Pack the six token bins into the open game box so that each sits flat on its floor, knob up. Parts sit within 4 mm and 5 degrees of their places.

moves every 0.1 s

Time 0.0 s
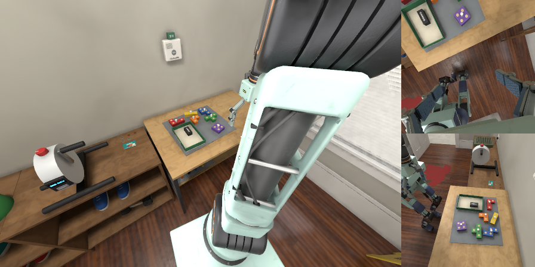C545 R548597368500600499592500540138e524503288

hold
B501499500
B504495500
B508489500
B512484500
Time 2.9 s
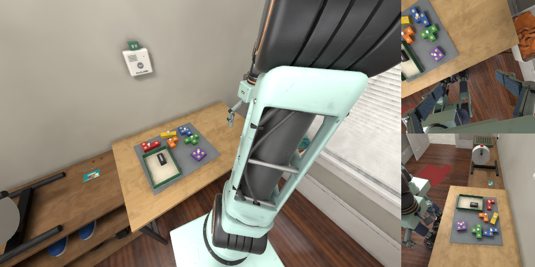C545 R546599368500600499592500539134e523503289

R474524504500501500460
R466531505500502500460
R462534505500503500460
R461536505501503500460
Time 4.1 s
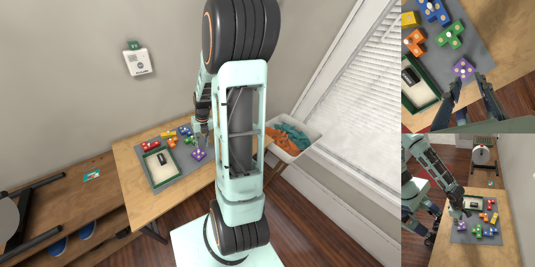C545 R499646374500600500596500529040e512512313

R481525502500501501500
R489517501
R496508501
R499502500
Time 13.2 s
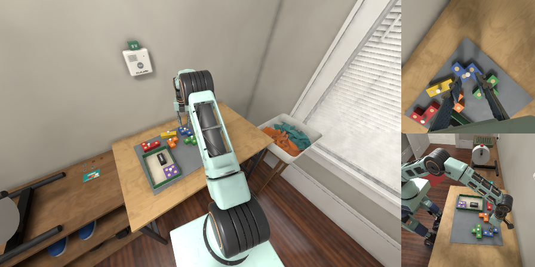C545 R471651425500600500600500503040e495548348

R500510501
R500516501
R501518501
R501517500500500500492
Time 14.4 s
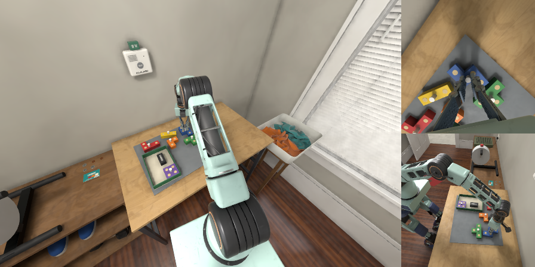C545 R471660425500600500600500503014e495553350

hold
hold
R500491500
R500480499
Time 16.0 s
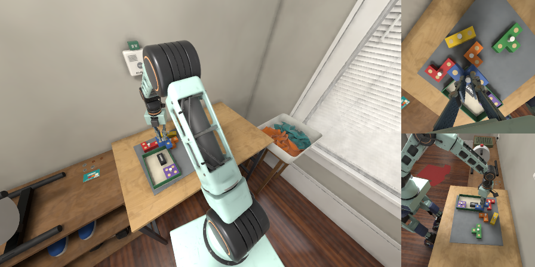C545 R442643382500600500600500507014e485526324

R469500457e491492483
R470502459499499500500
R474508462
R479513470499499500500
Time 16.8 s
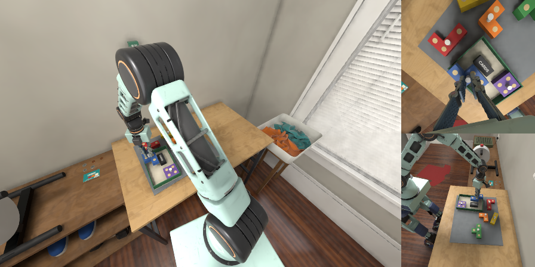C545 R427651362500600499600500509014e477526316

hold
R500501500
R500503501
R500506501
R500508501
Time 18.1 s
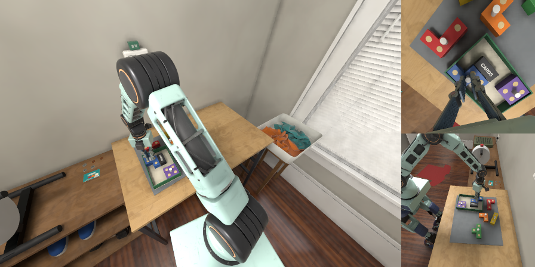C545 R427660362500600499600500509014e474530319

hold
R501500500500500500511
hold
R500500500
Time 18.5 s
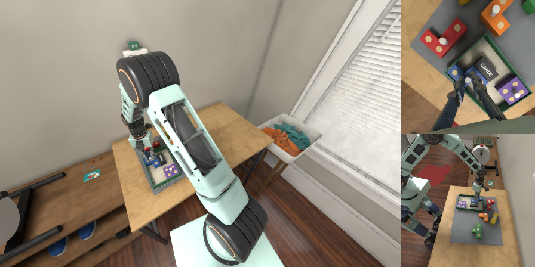C545 R427660362500600499600500509025e474530319

hold
hold
hold
R500491500500500500515
R500482501
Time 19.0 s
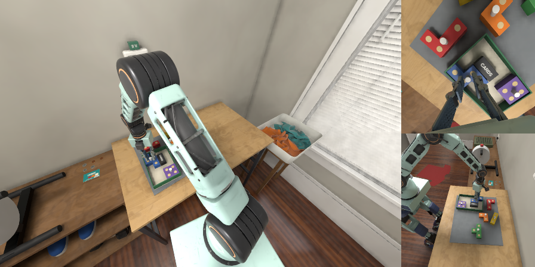C545 R427658362500600499600500509025e474529319

R502477504
R504478511
R507483525
R511491537500501500500
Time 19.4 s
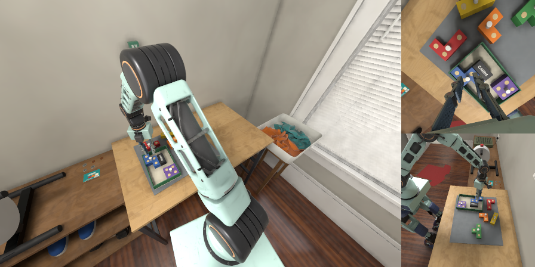C545 R429649368500600500600500509034e478526319

R513498544500502500500
R513502546500502500500
R514503547501502500500
R515503548501502500500
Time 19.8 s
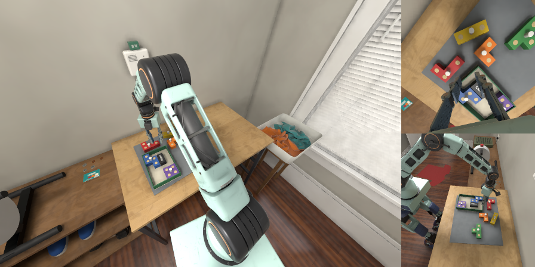C545 R434649387500600499600500506040e480534328

R515503548
R513503547501502501500
R512502543
R511502536501501500500
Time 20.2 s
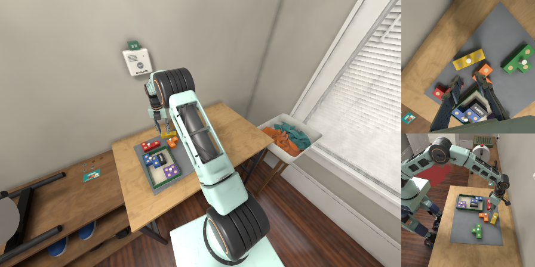C545 R440650408500600500600500504040e481545339

R508501527501501500500
R505501517
R502500508
hold
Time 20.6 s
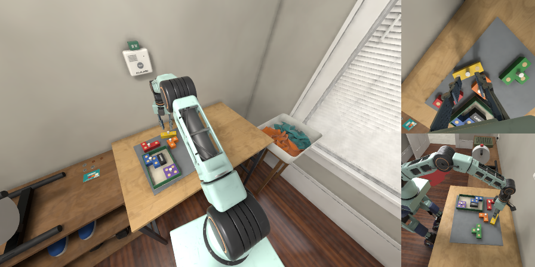C545 R443650416500600500600500503040e482551344

hold
hold
R500507500
R500515500
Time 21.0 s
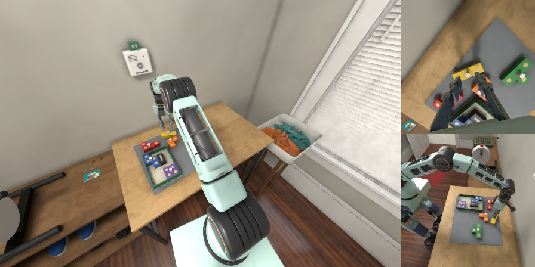C545 R443652416500600500600500503040e482552344

R500519501
R500518501500500500492
R501515500
R501511500
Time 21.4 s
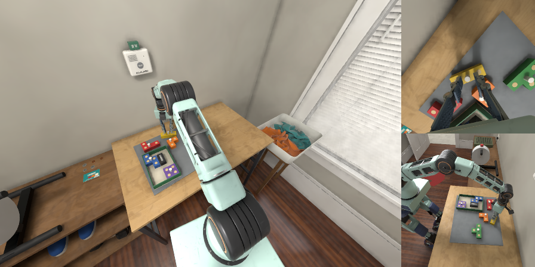C545 R443660416500600500600500503032e481555345

R500505500
hold
R500500500500500500467
hold
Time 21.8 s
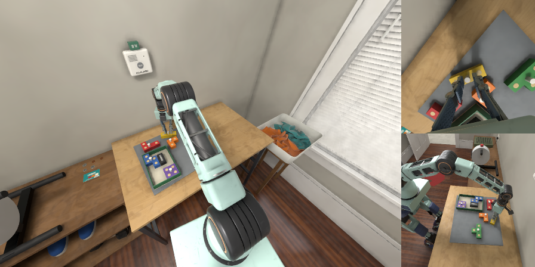C545 R443660417500600500600500503021e481556346

hold
hold
hold
hold
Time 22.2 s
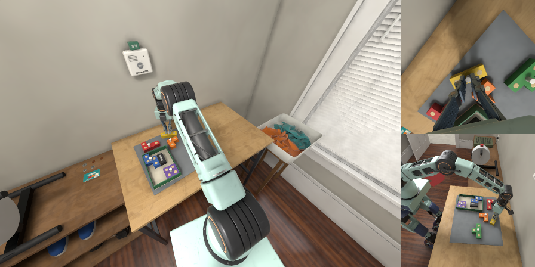C545 R443660417500600500600500503014e481556346

R500491500
R499480499
R499470497
R498466493500498500500
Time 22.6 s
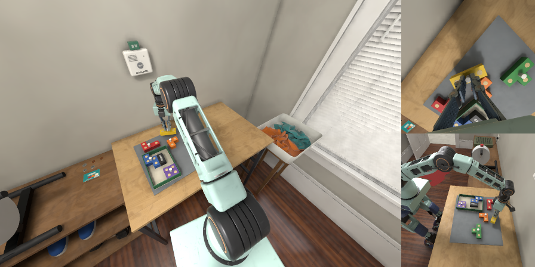C545 R443651416500600501600500503014e482552344

R496470481500495500500
R492478467500492500500
R489488457499489499500
R489496453499487499500
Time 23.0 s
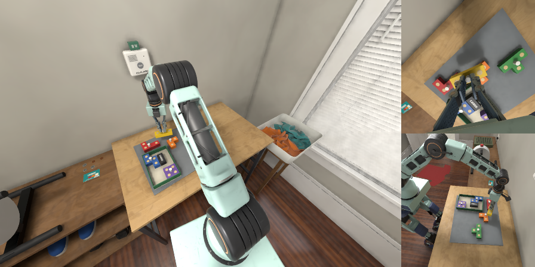C545 R439643400500600500599500517014e483538335

R489500452500487500500
R489501451500487500500
R490507456499489500500
R492514465499491500500
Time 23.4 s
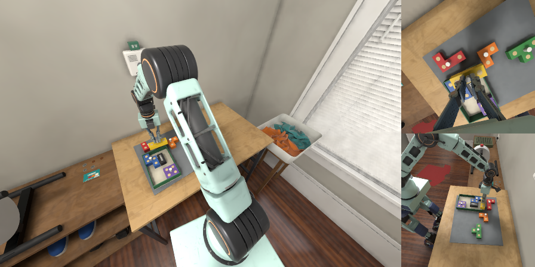C545 R435645380500600501594500535014e483528325

R495516479499494500500
R497514491
R499509498
hold
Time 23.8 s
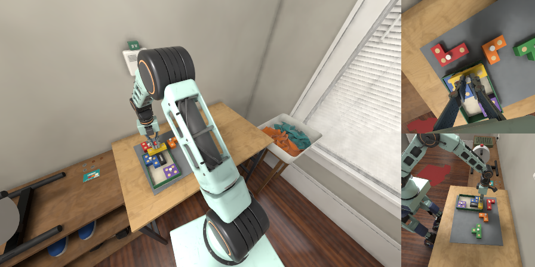C545 R434650376500600500592500538014e482528324

hold
R500500500
hold
R500502500
R501505500
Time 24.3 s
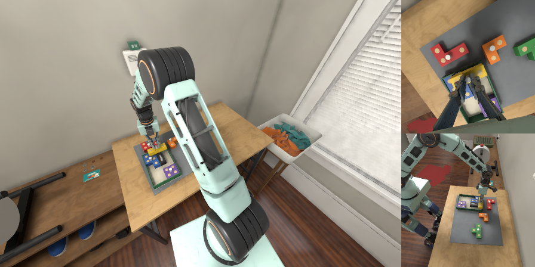C545 R434651376500600500592500538014e482529324

R501507500
R500509500
R500511500
R500512500
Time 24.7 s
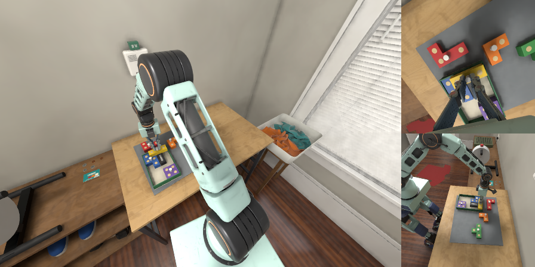C545 R434655376500600500592500538014e481530326

R500512500
R500510500
R500507500
R500505500
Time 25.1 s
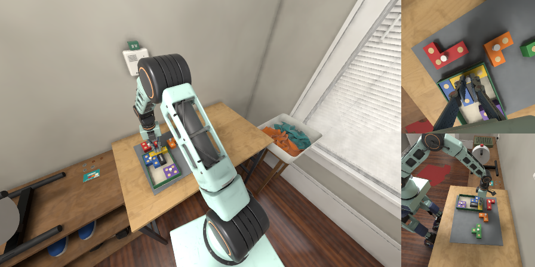C545 R434659376500600500592500538014e479533327

hold
hold
R500501500499500500512
hold
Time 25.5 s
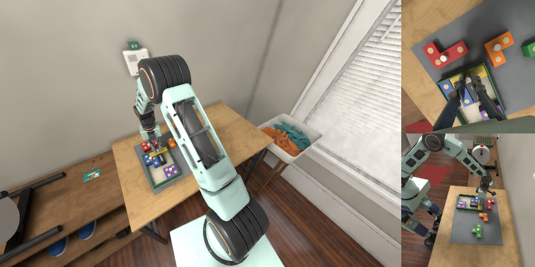C545 R434660376500600499592501538022e479533328

R500500500500500500500
hold
hold
hold
R500492500500500500514
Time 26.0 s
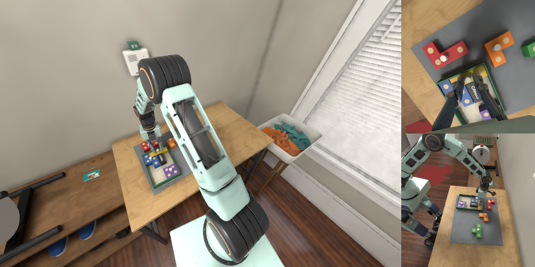C545 R434660376500600500592501538026e479533328

R500484500
R497478502
R493478505500501500500
R483484512500503500500
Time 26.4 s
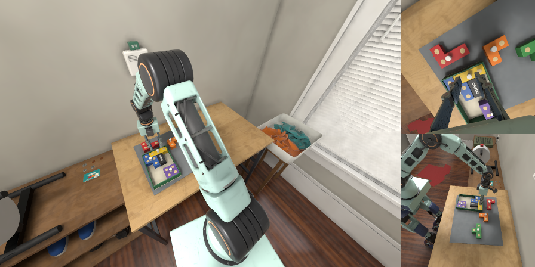C545 R433651377499600500593501538040e481530325

R474492519500505499500
R471500521500505499500
R472503520500505500500
R480503515500504501500
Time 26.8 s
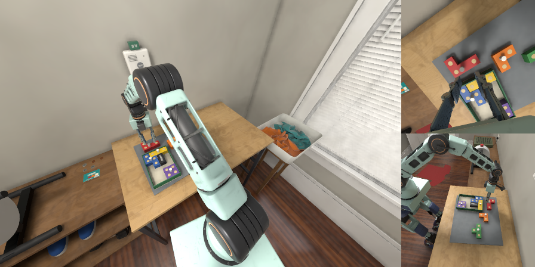C545 R421650386501600499595500531040e474539329

R487502510
R494501505501501500500
hold
R500500500
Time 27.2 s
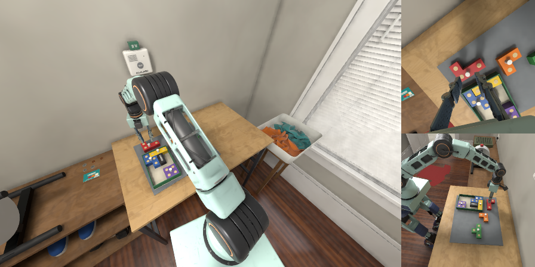C545 R417650388500600500596500528040e471543331

hold
R500501500
R500507500
R500514501
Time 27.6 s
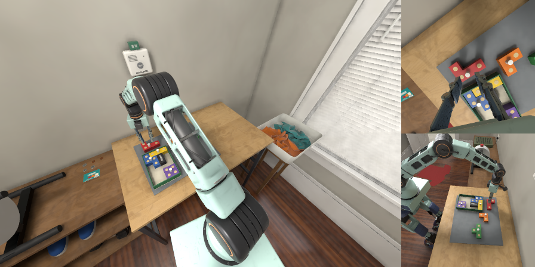C545 R417652388500600500596500528040e471544331

R500518501
R500518500500500500492
R500515500
R500511500
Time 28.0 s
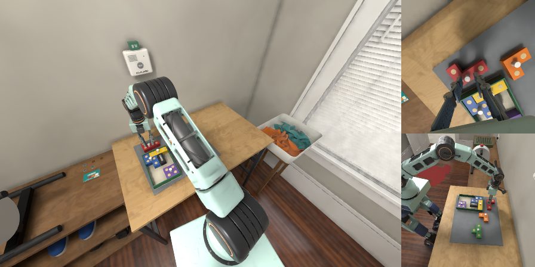C545 R417660389500600500596500528032e470547333

R500506500
hold
hold
R500500500500500500468
hold
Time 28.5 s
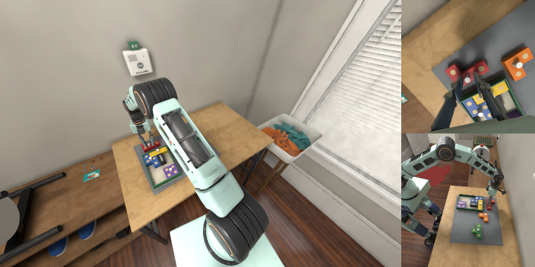C545 R417661389500600500596500528030e469548333

hold
hold
hold
hold
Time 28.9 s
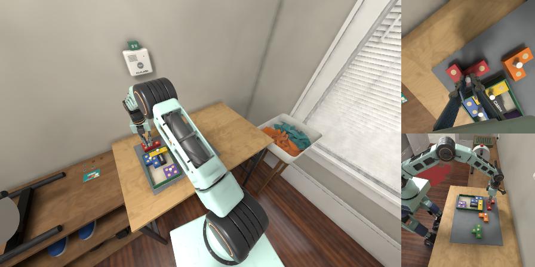C545 R417661389500600500596500528014e469548333

hold
hold
R500491500
R500480500
R502468499500498500500
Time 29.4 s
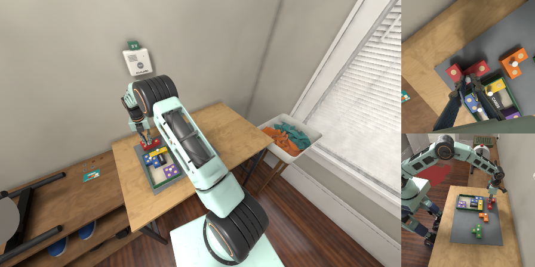C545 R417655388500600500596500529014e470546332

R505464497500495500500
R511469492500487500500
R517479487500478500500
R524489483500471500500
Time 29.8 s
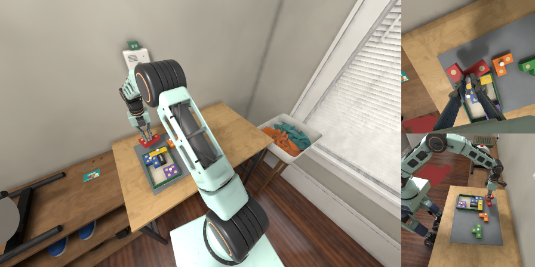C545 R423643384500600501586500552014e476535328

R528496481500467499500
R530499479500465499500
R529500479500465499500
R529500479499464499500
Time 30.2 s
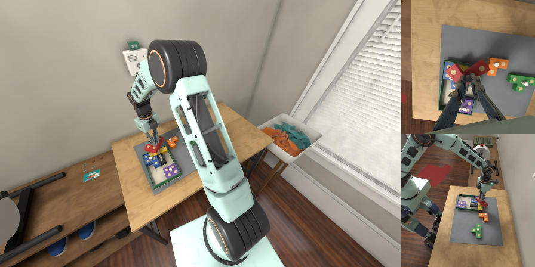C545 R436643375500600501547499588014e487525324

R529500480499465499500
R529500479499465500500
R528501479500465500500
R524507483500471499500
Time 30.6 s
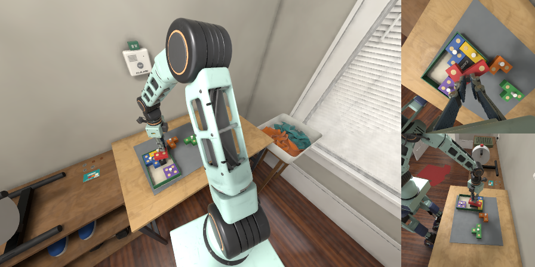C545 R449644366500600501496499600014e498519321

R519514487500477499500
R511516493500487500500
R505515496499494500500
R501509499
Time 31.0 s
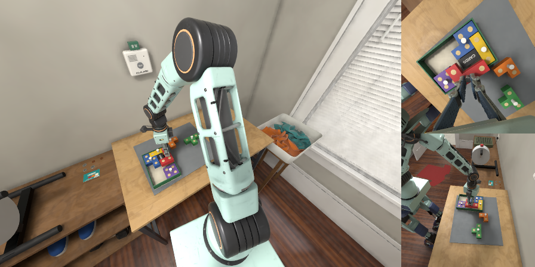C545 R453650363501600500478500598014e501519322

hold
hold
hold
R499503500
R499506499
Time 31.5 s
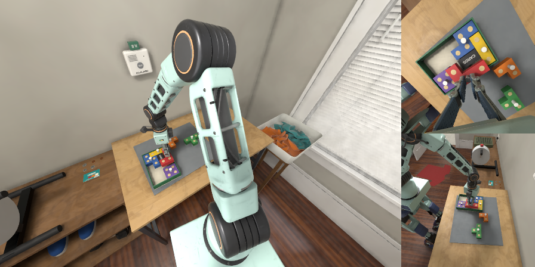C545 R453651363501600500478500598014e500519323

R499508499
R500508500
R500511500e499506508
R500513500
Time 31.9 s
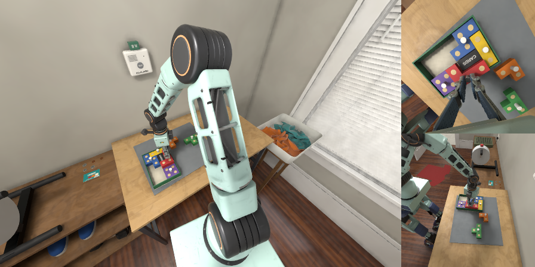C545 R453655363501600500478500598014e499521325

R500512500
R501510500
R501507500
R500504500
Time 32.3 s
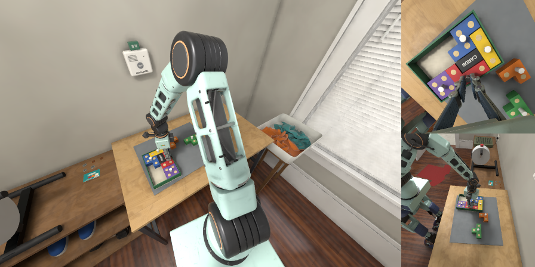C545 R453660363500600500478500598014e498524328

R500502500
hold
hold
R500501500500500500512
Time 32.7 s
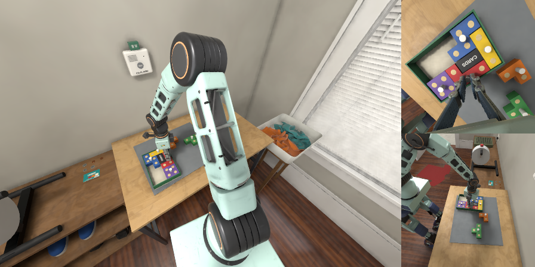C545 R453660363501600500478500598014e498524328

hold
hold
hold
hold
hold
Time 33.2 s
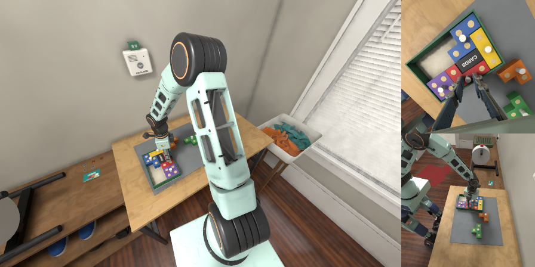C545 R453660363501600500478500598026e498524328

R500490500500500500514
R501479501500501500500
R504474506501505500500
R509476512500510500500
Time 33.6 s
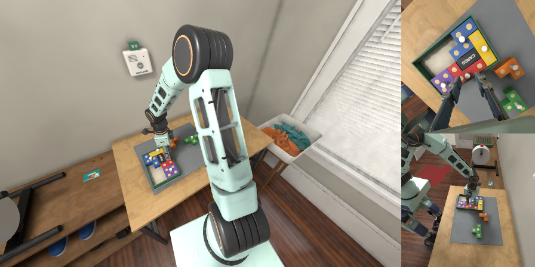C545 R454653364501600500482500598040e500520324

R518485525500520500500
R527495537500530500500
R532501543499535500500
R533502544500536501500
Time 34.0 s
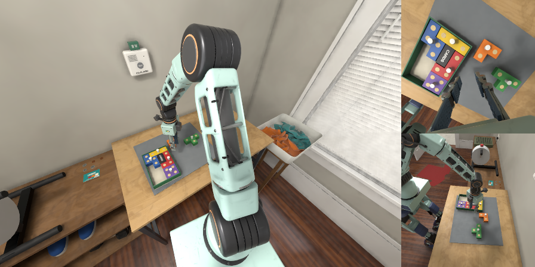C545 R464649379501600500522500597040e504521327

R534503544500537500500
R533503544500536500500
R531503541500534500500
R527502536501530500500
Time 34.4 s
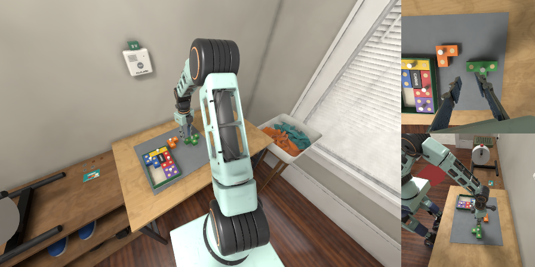C545 R478650398500600499570501571040e506527334

R520501527501522500500
R513501517501514500500
R506500508501507499500
hold
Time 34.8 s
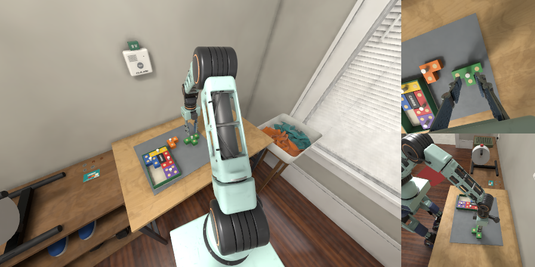C545 R484650406500600500585500552040e506531338

R500500500
hold
R500501500
R500507499
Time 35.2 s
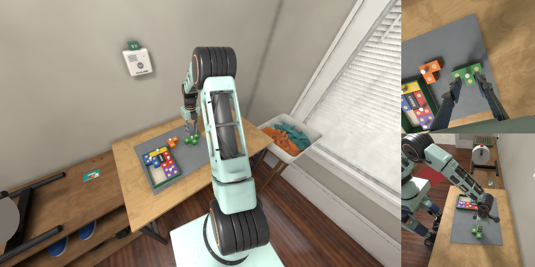C545 R484650406500600500585500552040e506531338

R500514498
R500518498
R500518498500500500492
R500516499
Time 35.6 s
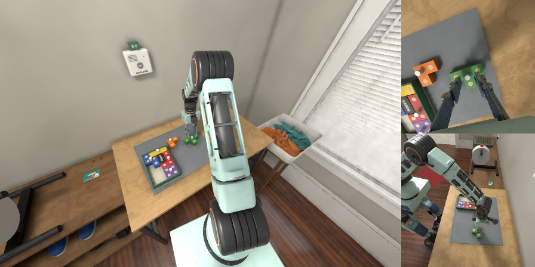C545 R484657406500600500585500552040e505534340

R500512500
R500506500
hold
hold
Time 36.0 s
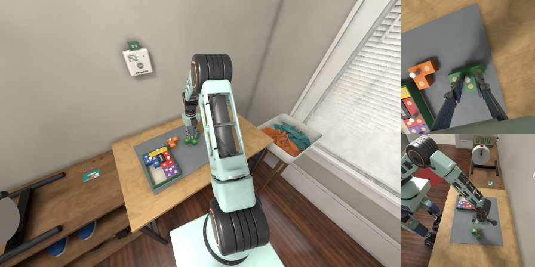C545 R484661405500600500585500552032e505535341

R500499500500500500468
hold
R500500500
hold
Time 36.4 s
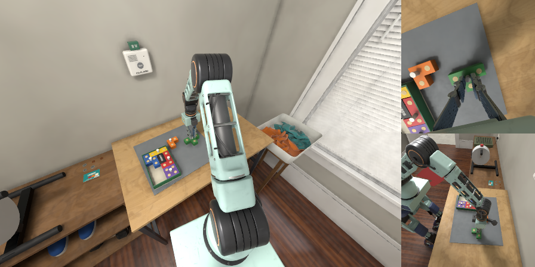C545 R484661405500600500585500552015e505535341

hold
hold
hold
hold
R500490500
